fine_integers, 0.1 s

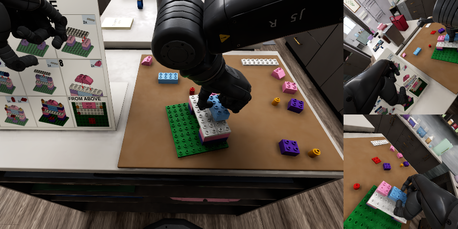R 425 -95 82, 0 1 -100, 25 -97 -1, 16, tips 17 25 107, 17 67 108, 6 45 63, -10 43 56, -22 42 51. L 409 223 222, 0 0 -100, -94 34 0, 21, tips 16 -22 107, 17 -72 108, 7 -44 74, -10 -41 66, -21 -39 59. Base. Head 2 42. Camera 169 4 387, 60 2 -80, 3 -100 -1
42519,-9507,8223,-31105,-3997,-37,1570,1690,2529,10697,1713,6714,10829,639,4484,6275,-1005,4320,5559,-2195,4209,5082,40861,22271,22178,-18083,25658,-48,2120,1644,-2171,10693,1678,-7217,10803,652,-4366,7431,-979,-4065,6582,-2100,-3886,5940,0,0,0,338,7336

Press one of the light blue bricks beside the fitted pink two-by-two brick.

42787,-9341,8030,-31039,-3988,-237,40,1793,3812,10180,1918,5512,10311,640,4486,6267,-1017,4348,5536,-2136,4139,5095,40909,22280,22145,-18084,25663,-42,2138,1694,-2196,10727,1681,-7223,10800,653,-4367,7442,-985,-4063,6592,-2074,-3890,5947,3,-2,-1,352,7338
